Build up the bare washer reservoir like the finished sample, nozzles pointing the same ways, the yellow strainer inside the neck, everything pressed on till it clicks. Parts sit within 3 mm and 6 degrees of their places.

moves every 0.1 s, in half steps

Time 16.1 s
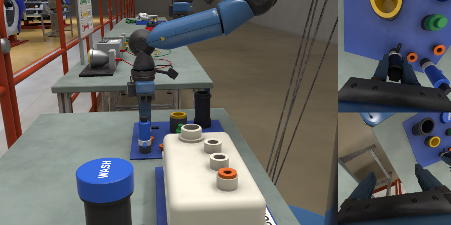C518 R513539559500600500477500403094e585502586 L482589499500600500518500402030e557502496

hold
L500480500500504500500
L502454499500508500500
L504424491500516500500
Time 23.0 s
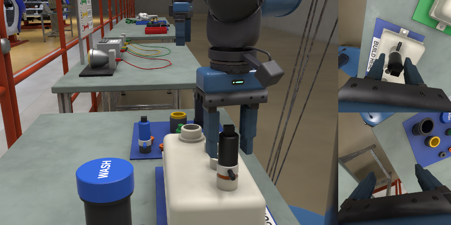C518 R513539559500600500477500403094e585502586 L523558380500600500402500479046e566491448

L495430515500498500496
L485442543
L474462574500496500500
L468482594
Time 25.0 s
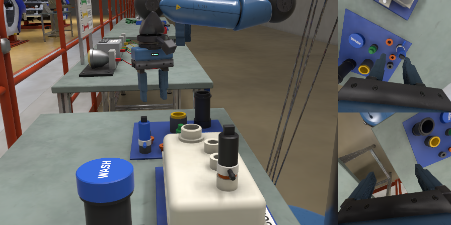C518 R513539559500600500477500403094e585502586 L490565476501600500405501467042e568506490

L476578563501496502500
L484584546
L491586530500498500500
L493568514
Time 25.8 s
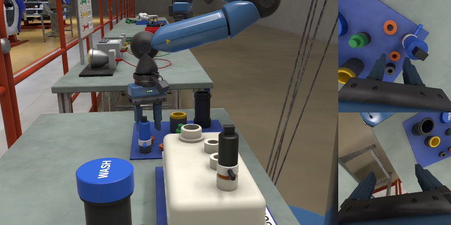C518 R513539559500600500477500403094e585502586 L485590488501600500406500465042e560503492

hold
hold
L500510500
L500520500
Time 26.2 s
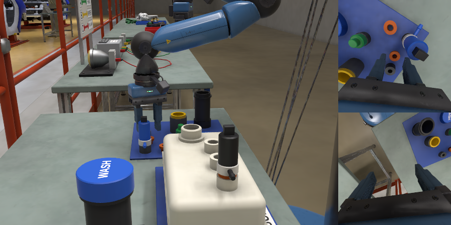C518 R513539559500600500477500403094e585502586 L485591488501600500406500465042e560503492

L500524500
L499522498501500502460
L500516500501500502460
L500510500500500500460
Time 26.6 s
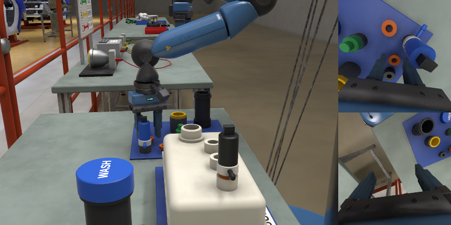C518 R513539559500600500477500403094e585502586 L485595487500600500406500465038e557502492

L500506500500500500462
hold
hold
hold
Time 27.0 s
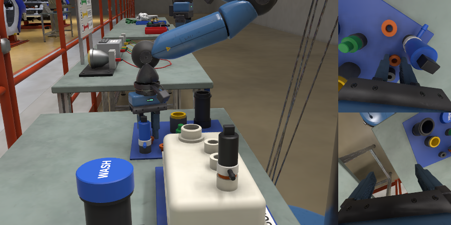C518 R513539559500600500477500403094e585502586 L485596487500600500406500465027e557502492

hold
hold
L500480500
L502454499
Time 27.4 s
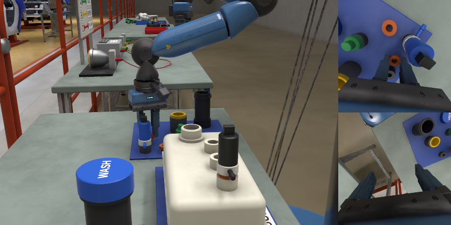C518 R513539559500600500477500403094e585502586 L485593487500600500406500465027e558502492

L506426491
L512404485
L522398474
L532404461
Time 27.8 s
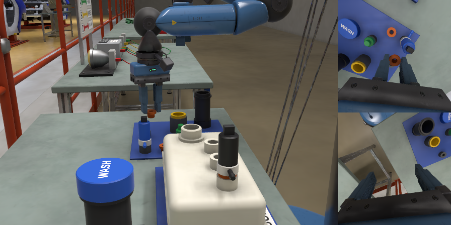C518 R513539559500600500477500403094e585502586 L489572483499600500406499465027e567506492

L543420444
L552438429
L560458419
L563474412
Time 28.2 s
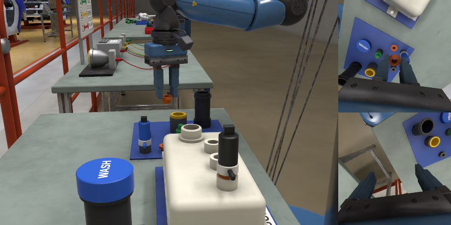C518 R513539559500600500477500403094e585502586 L500560467499600501406500465027e576508490

L561482409
L557484404
L551486401
L545486400
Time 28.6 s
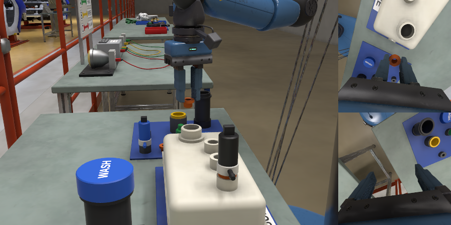C518 R513539559500600500477500403094e585502586 L512557446500600501406500465027e581509487

L538486395
L531486392
L525486391
L522488389
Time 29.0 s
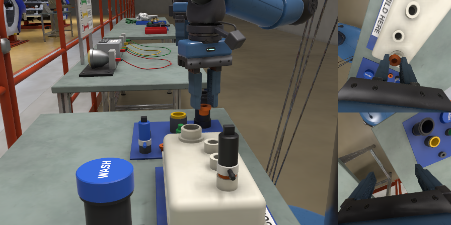C518 R513539559500600500477500403094e585502586 L518554423500600501406500465027e577507478

L517494389
L517502392
L514520406
L510538427
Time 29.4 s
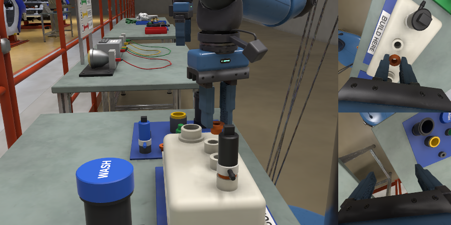C518 R513539559500600500477500403094e585502586 L522557401500600501406500465027e571502465

L506544458
L504538483
L501522497
hold
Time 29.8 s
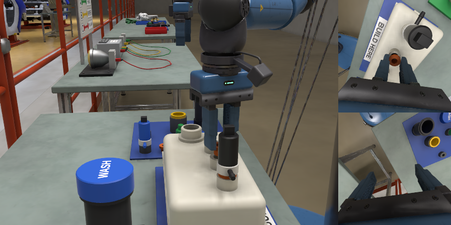C518 R513539559500600500477500403094e585502586 L522564397500600500406500465027e570500461

hold
hold
L502500499
L502502499
L500504500
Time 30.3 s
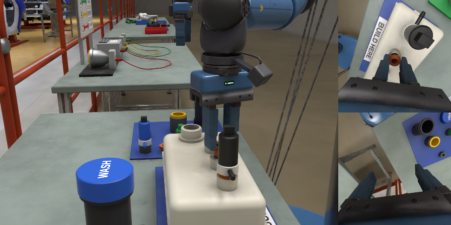C518 R513539559500600500477500403094e585502586 L522564397500600500406500465027e570500461

L500506500
L501506502
L501508502
L500510500
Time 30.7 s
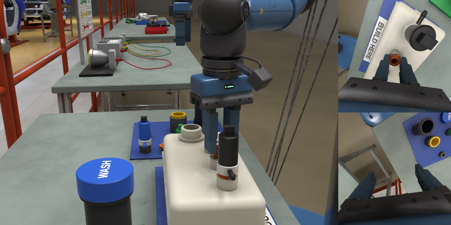C518 R513539559500600500477500403094e585502586 L522566397500600500406500465027e570500461

L500508500
L500508500
L500510500
L500508500
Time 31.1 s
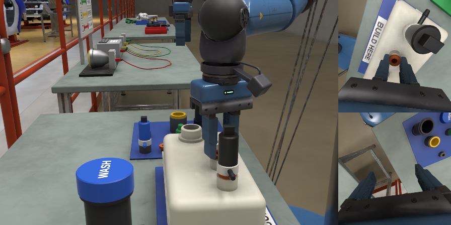C518 R513539559500600500477500403094e585502586 L522568397500600500406500465027e570500461

L500510500
L500512500
hold
hold
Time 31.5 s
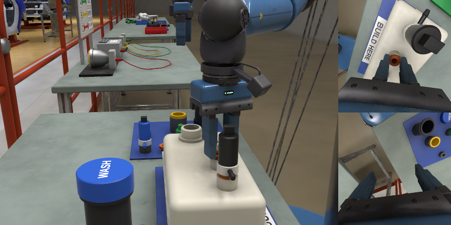C518 R513539559500600500477500403094e585502586 L522568397500600500406500465027e569500460

hold
L500508500500500500515
L501504502
L501502502
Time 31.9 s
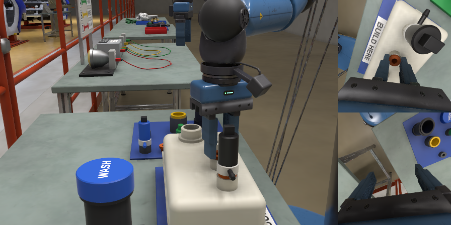C518 R513539559500600500477500403094e585502586 L522568397500600500406500465027e570500461

hold
L500500500
hold
hold
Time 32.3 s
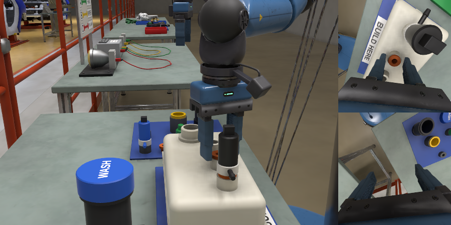C518 R513539559500600500477500403094e585502586 L522568397500600500406500465042e570500461

hold
hold
hold
hold
L500482507500496500500
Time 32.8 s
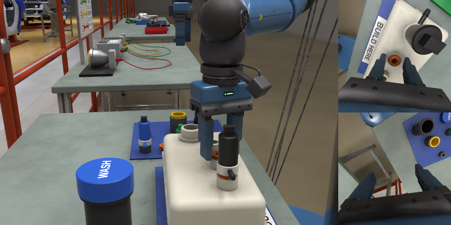C518 R513539559500600500477500403094e585502586 L522568397500600500406500465042e570500461

L498464520500492500500
L493460549500484500500
L488466579500478500500
L484480598500474500500
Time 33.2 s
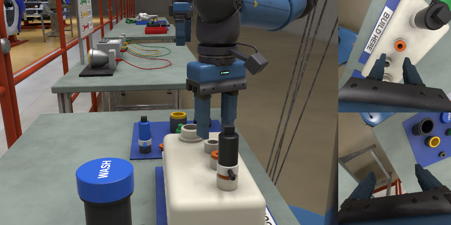C518 R513539559500600500477500403094e585502586 L521560407500600500411500455042e573504469

L484492605500470500500
L485502607502468499500
L483508608502468499500
L484514605501468502500
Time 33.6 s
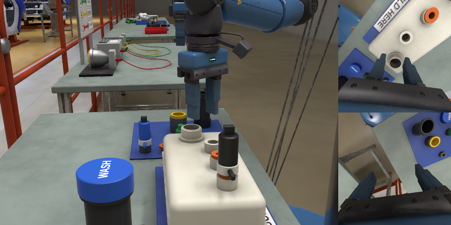C518 R513539559500600500477500403094e585502586 L517560431500600499424500435042e579508481

L484518605501468502500
L484520605502468499500
L483524603502468499500
L484528601501468502500
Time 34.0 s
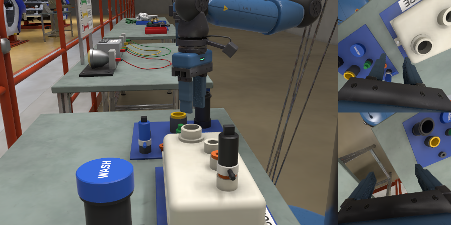C518 R513539559500600500477500403094e585502586 L513564454500600499442500418042e585509489

L485534600501470502500
L485538600503470501500
L484540598503468501500
L486546590500470500500
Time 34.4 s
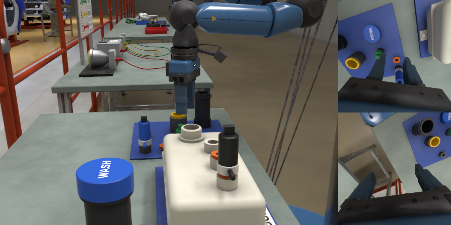C518 R513539559500600500477500403094e585502586 L510572476500600499463500407042e588510493

L488552579500476500500
L492546550503484501500
L495536525503490501500
L498520508
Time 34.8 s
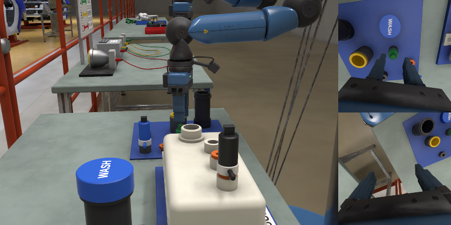C518 R513539559500600500477500403094e585502586 L508582487500600500477500403042e586510494

L501506502
hold
hold
L499514503
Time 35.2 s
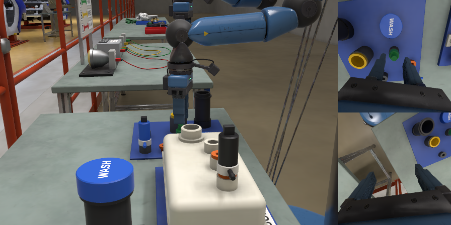C518 R513539559500600500477500403094e585502586 L508583488500600500477500403042e586510494

L498528504
L499536503
L500538500501500502460
L500532500501500502460
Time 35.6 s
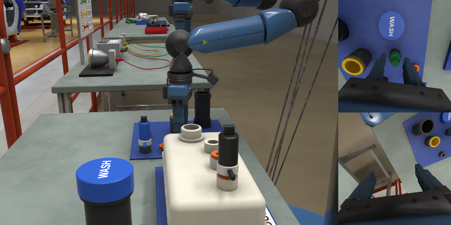C518 R513539559500600500477500403094e585502586 L508591488500600500477500403042e584510494

L500520500500500500460
L500510500
hold
hold
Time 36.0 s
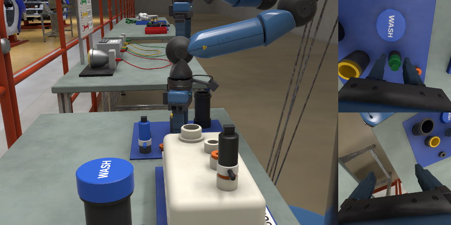C518 R513539559500600500477500403094e585502586 L508594488500600500477500403042e583509494

hold
L502498499500500500468
hold
hold
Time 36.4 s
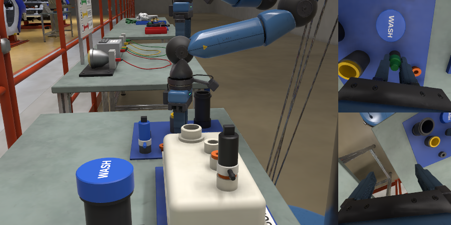C518 R513539559500600500477500403094e585502586 L508593488500600500477500403026e584509494

hold
L500478500
L500454500
L501426490
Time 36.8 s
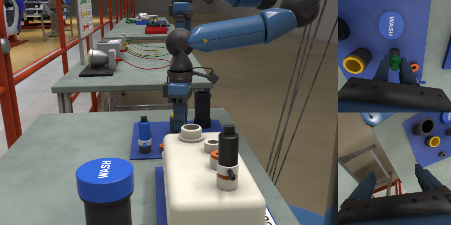C518 R513539559500600500477500403094e585502586 L508586488500600500477500403026e585510494

L505408478
L508408457
L510418437
L513434420
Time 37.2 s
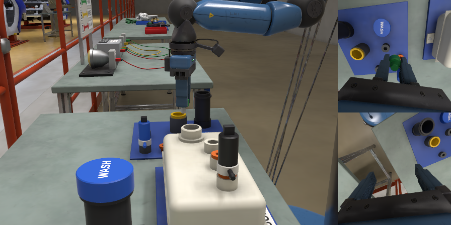C518 R513539559500600500477500403094e585502586 L510567477499600501477500403026e588510493

L515446408
L515458400
L514466396
L516474395
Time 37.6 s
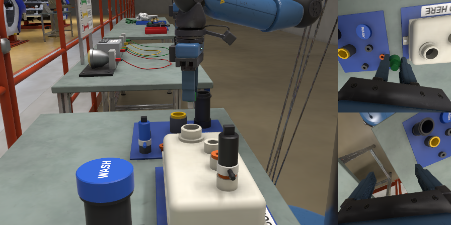C518 R513539559500600500477500403094e585502586 L513558455500600501477501403026e585510490

L518478394
L517482392
L516486390
L516492390
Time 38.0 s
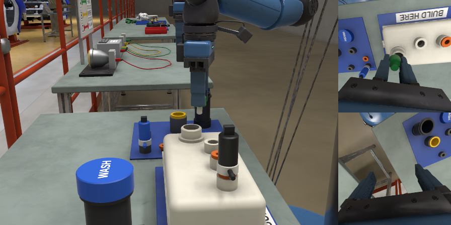C518 R513539559500600500477500403094e585502586 L517555431500600501477501403026e579508482

L517496389
L518500391
L517502392
L515508400
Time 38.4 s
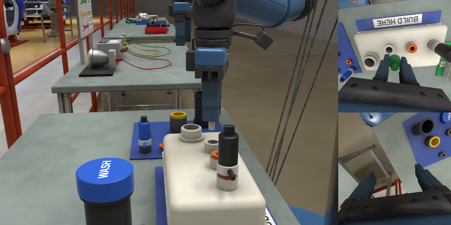C518 R513539559500600500477500403094e585502586 L520555408500600501477501403026e573504470

L513514416
L509520444
L504524473
L502516492
